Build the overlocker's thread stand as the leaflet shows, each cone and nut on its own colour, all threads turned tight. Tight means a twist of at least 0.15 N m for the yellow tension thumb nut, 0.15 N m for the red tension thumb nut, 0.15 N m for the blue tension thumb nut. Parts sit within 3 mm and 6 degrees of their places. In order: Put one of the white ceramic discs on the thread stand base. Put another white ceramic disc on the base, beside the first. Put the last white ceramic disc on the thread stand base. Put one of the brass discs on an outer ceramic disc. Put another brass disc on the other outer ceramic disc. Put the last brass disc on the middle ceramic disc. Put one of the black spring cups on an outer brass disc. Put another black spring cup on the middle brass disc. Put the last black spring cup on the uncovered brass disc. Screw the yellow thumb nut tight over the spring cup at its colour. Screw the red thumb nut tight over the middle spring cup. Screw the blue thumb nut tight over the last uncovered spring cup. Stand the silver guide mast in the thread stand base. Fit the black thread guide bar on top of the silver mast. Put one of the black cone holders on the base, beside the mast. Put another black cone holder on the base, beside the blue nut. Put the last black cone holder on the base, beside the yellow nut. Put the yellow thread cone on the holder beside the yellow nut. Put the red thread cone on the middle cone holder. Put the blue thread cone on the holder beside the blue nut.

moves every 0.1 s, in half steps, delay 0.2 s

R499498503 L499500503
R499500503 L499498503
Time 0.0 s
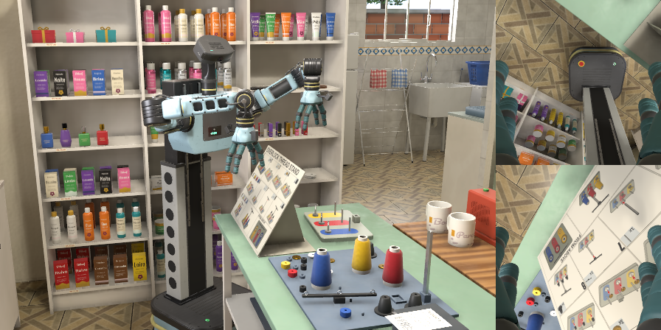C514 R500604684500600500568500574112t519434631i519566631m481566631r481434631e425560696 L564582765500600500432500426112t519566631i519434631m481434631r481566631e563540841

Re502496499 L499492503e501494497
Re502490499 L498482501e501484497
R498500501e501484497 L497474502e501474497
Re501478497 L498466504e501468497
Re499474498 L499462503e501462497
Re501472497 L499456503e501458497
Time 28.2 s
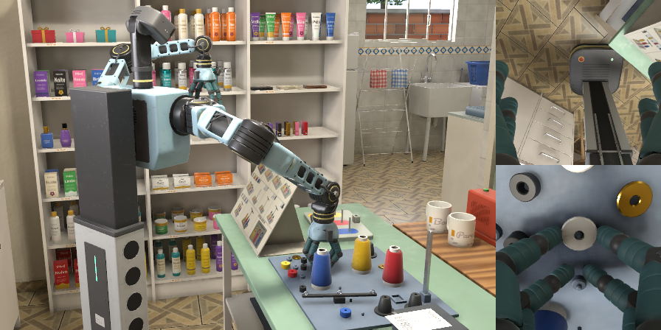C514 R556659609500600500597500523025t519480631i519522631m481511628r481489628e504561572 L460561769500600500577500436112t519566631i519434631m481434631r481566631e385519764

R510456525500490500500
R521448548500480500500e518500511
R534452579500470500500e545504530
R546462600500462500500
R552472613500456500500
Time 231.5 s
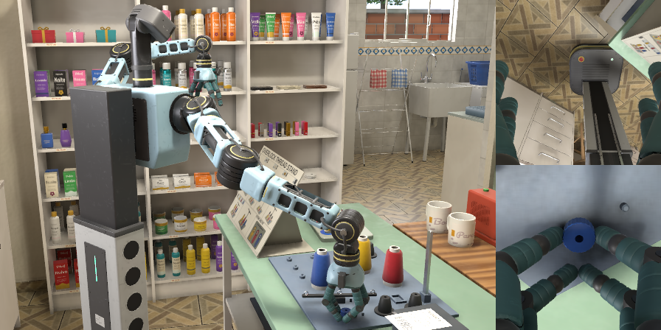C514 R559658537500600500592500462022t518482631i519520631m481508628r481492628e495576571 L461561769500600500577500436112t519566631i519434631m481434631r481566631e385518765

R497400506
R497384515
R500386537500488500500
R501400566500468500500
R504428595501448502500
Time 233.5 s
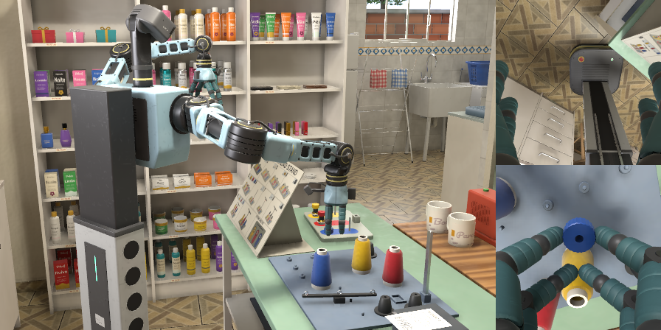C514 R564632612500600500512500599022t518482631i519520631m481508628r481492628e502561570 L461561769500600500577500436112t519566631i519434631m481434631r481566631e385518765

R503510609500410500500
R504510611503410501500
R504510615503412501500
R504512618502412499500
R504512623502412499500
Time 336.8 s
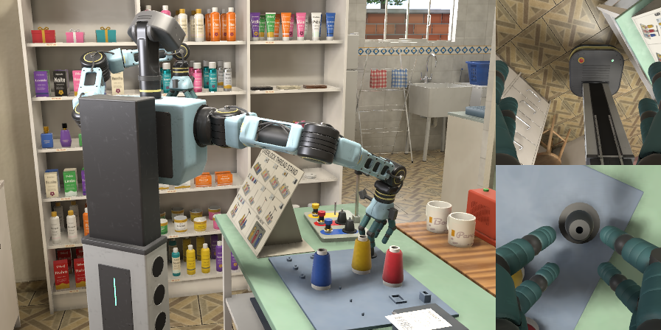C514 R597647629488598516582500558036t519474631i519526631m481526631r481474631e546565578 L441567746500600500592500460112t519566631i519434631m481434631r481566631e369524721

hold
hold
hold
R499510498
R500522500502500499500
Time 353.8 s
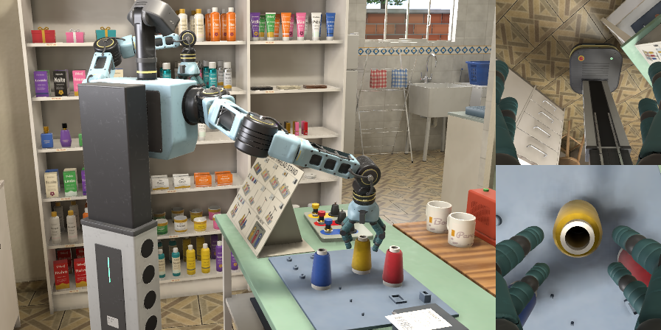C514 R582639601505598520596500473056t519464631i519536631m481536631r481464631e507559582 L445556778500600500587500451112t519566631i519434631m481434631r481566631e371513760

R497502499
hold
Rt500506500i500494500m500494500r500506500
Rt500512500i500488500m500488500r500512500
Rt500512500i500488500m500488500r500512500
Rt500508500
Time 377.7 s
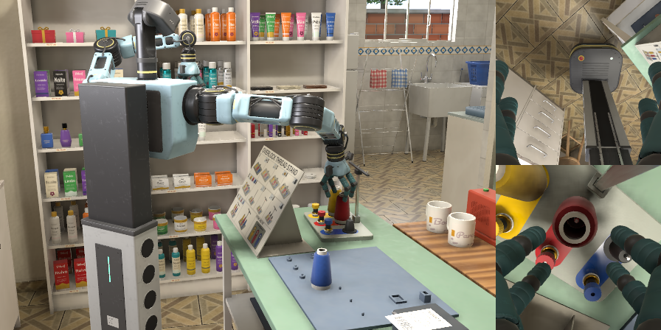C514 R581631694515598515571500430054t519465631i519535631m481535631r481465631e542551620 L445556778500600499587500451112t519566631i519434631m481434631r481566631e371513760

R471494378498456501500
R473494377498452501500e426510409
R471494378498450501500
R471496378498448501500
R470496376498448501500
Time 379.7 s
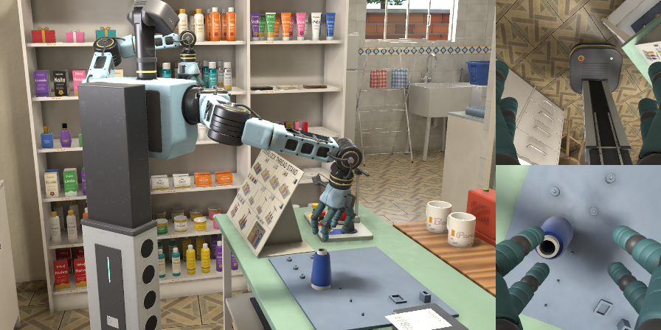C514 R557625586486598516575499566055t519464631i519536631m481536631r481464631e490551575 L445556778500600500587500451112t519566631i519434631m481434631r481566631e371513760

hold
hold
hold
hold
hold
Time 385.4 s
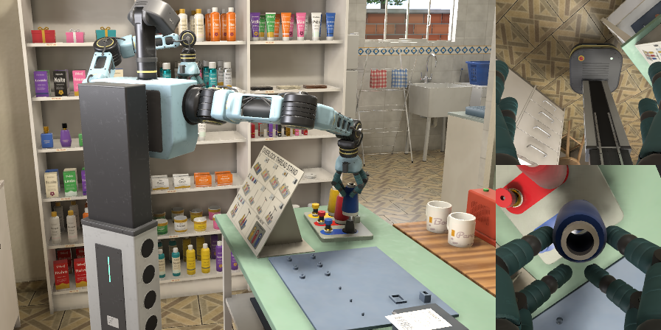C514 R586624675509598518591500458038t519474631i519528631m481513628r481486628e536547607 L445556778500600500587500451112t519566631i519434631m481434631r481566631e371513760

hold
hold
R497500499
R497504499
R497508499
R497510499
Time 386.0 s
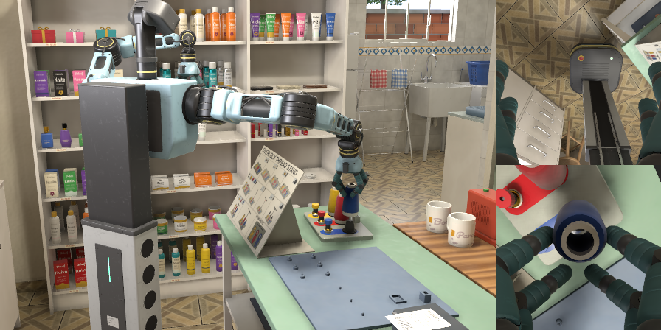C514 R586624675509598519591500458038t519474631i519528631m481513628r481486628e536547606 L445556778500600500587500451112t519566631i519434631m481434631r481566631e371513760

R497510499
R497510499
R497510499
R496510498
R497510499
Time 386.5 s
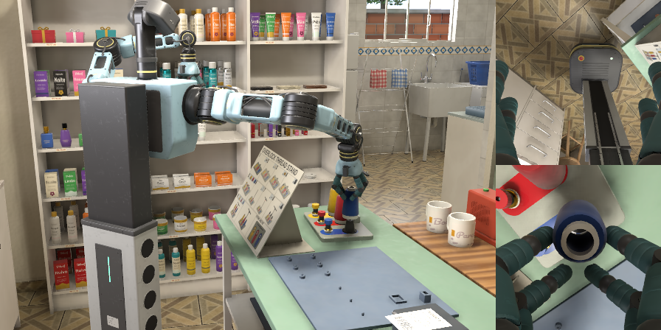C514 R586627675509598519591500458038t519474631i519528631m481513628r481486628e536548607 L445556778500600500587500451112t519566631i519434631m481434631r481566631e371513760

R497510499
R497510499
R497510499
R497510499
R497510499
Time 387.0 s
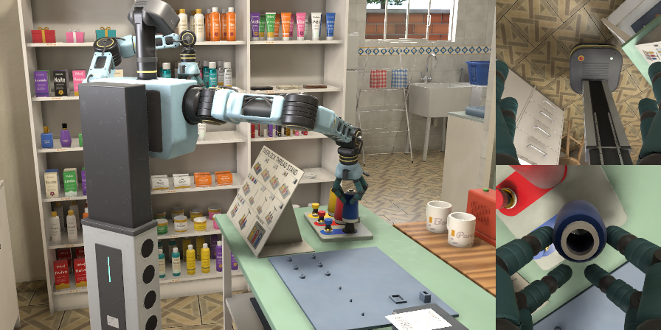C514 R586630675509598519591500458038t519474631i519528631m481513628r481486628e537548608 L445556778500600500587500451112t519566631i519434631m481434631r481566631e371513760

R497510499
R497510499
R497510499
R497510499
R497510499
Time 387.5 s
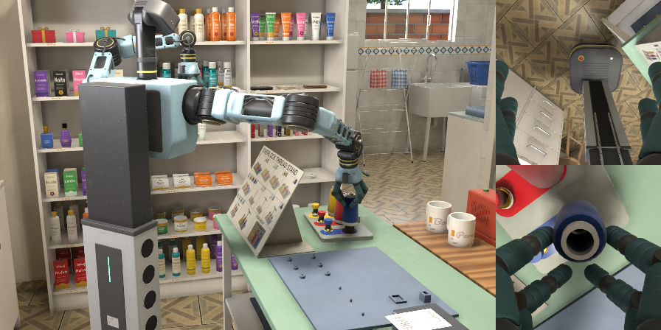C514 R586633675509598519591500458038t519474631i519528631m481513628r481486628e537549609 L445556778500600500587500451112t519566631i519434631m481434631r481566631e371513760

R497512499
R496512498
R496510498
R497510499
R497510499
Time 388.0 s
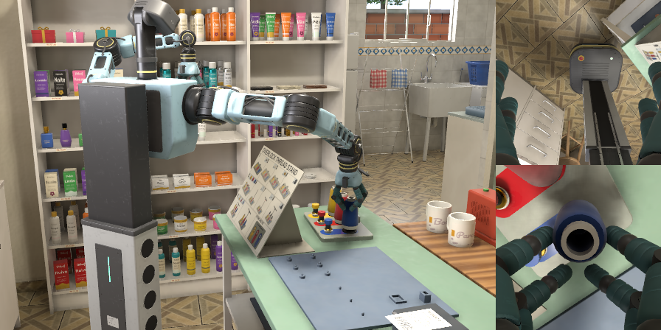C514 R586636675509598519591500458038t519474631i519528631m481513628r481486628e538549610 L445556778500600500587500451112t519566631i519434631m481434631r481566631e371513760

R497510499
R497508499
hold
hold
hold
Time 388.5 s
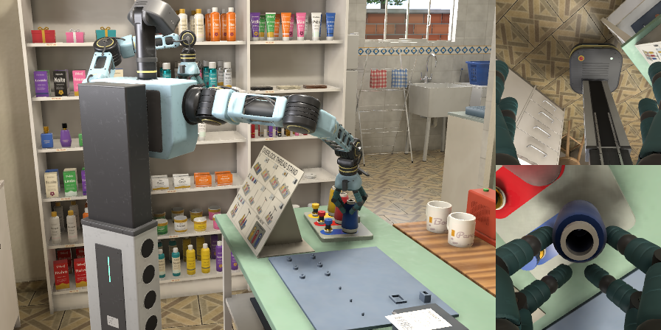C514 R586638675509598519591500458038t519474631i519528631m481513628r481486628e538550611 L445556778500600500587500451112t519566631i519434631m481434631r481566631e371513760

hold
hold
R497498499
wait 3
R497498499
hold
hold
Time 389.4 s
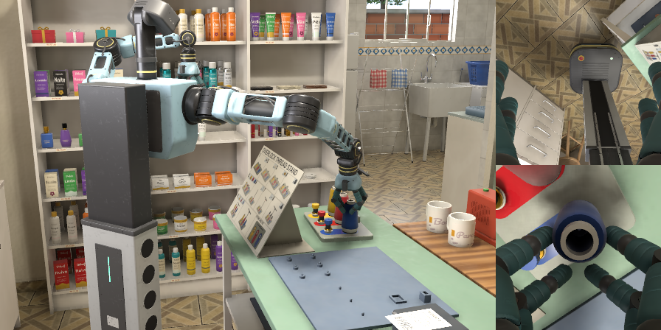C514 R586638675509598519591500458038t519474631i519528631m481513628r481486628e538550611 L445556778500600500587500451112t519566631i519434631m481434631r481566631e371513760

hold
Rt500506499i500489498
Rt500502500i500497500
Rt500499500i500501500m500501500r500499500
Rt500497500i500503500m500504500r500496500
Rt500495500i500505500m500507501r500493501
Rt500491500i500508499m500516502r500485502
Rt500495500i500504500m500515503r500485503
Rt500499500i500501500m500512502r500488502
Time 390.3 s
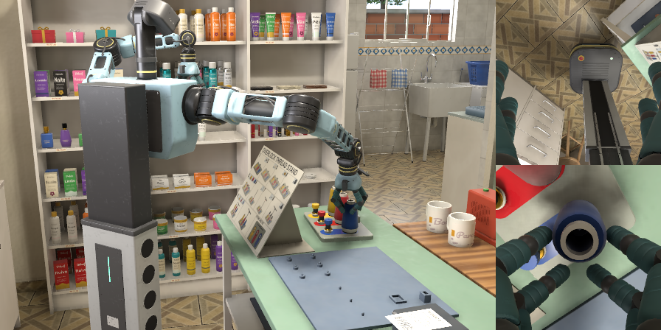C514 R586638675509598519591500458043t519471631i519531631m481515628r481484628e538550611 L445556778500600500587500451112t519566631i519434631m481434631r481566631e371513760

Ri500498500m500507501r500493501
hold
Rm500503500r500498500
hold
hold
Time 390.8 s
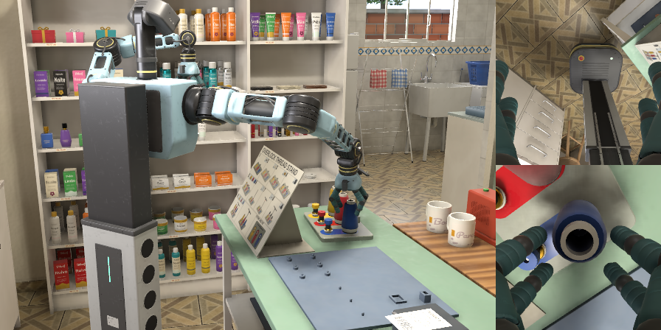C514 R586638675509598519591500458051t519467631i519534631m481532631r481468631e538550611 L445556778500600500587500451112t519566631i519434631m481434631r481566631e371513760

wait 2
R499478498
R500458493
R507438468
R516432440
R524432414
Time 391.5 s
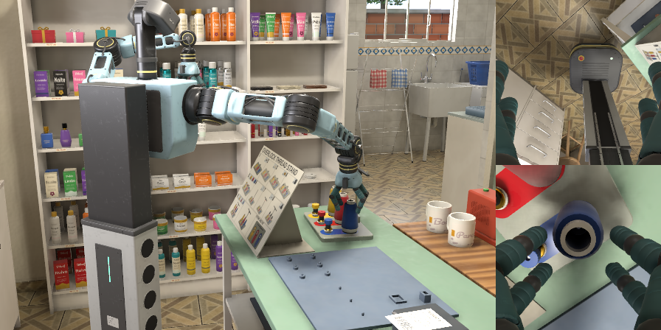C514 R586635674509598519591500458051t519467631i519534631m481533631r481467631e538549609 L445556778500600500587500451112t519566631i519434631m481434631r481566631e371513760

R530440400
R532444396
R530450400
R523460420
R517472442
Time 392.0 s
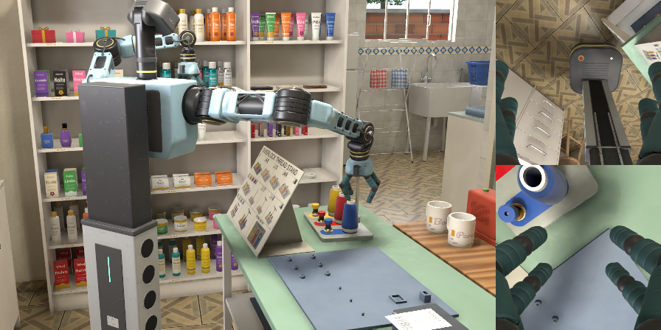C514 R591622658509598519591500458051t519467631i519534631m481534631r481467631e530544599 L445556778500600500587500451112t519566631i519434631m481434631r481566631e371513760

R509484467
hold
hold
hold
hold
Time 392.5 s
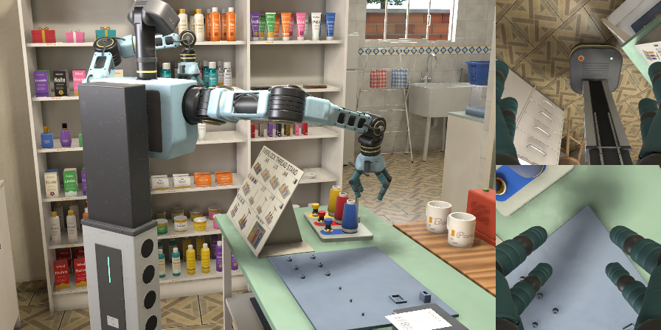C514 R596615644509598519591500458051t519467631i519534631m481534631r481467631e527542596 L445556778500600500587500451112t519566631i519434631m481434631r481566631e371513760

hold
hold
hold
hold
hold
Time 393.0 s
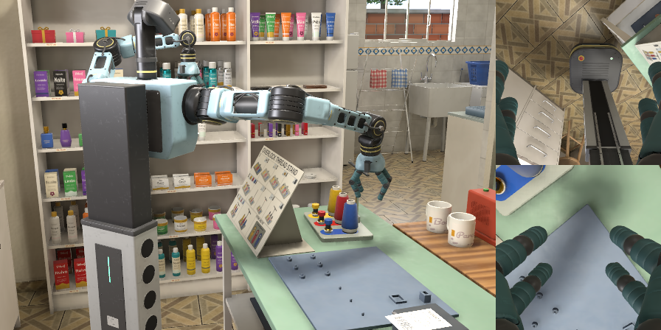C514 R596615644509598519591500458051t519467631i519534631m481534631r481467631e527542596 L445556778500600500587500451112t519566631i519434631m481434631r481566631e371513760

hold
hold
hold
hold
hold
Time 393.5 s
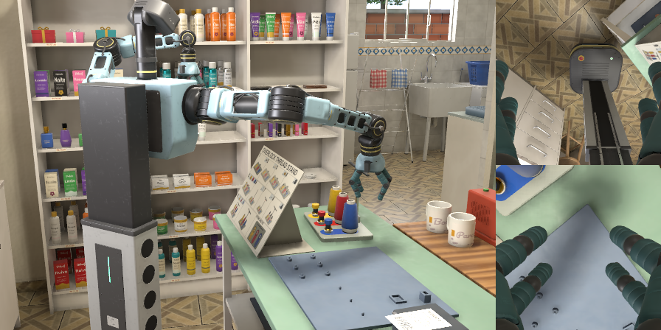C514 R596615644509598519591500458051t519467631i519534631m481534631r481467631e527542596 L445556778500600500587500451112t519566631i519434631m481434631r481566631e371513760

done
